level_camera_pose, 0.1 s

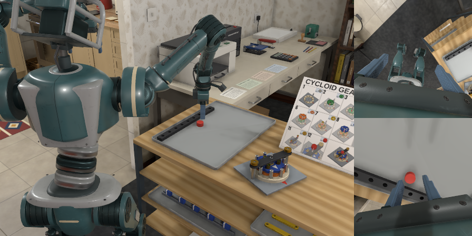R 105 709 1360, 0 100 -1, -6 -1 -100, 44. L -373 408 1346, 0 100 0, 100 0 -2, 110. Base. Camera 780, -1 47 88, 100 1 0
R526677590500600499494499400044 L407602586500600500600500498110 B500500500

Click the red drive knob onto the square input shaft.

R524680592500600500501500400044
